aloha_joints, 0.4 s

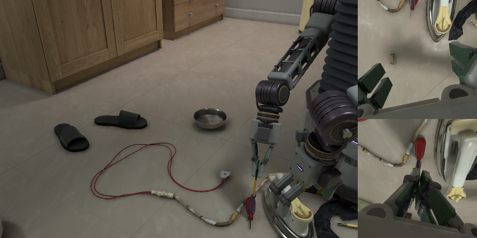R joints 5 2 -20 62 17 -40 152, 521 -78 148, 37 29 -88, -61 79 0, 4. L joints 42 19 -65 51 61 -63 -68, 600 136 244, -2 -18 -98, -100 8 0, 112. Torso joints 17. Camera 1084 489 756, -41 -77 -49, -88 48 -2
[0.739, 0.324, -1.143, 0.896, 1.059, -1.101, -1.189, 1.00, 0.083, 0.027, -0.350, 1.089, 0.297, -0.707, 2.656, 0.04, 0.017]

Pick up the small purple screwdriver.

[0.740, 0.324, -1.143, 0.896, 1.059, -1.101, -1.189, 1.00, 0.057, 0.041, -0.345, 1.121, 0.304, -0.713, 2.649, 0.00, 0.017]
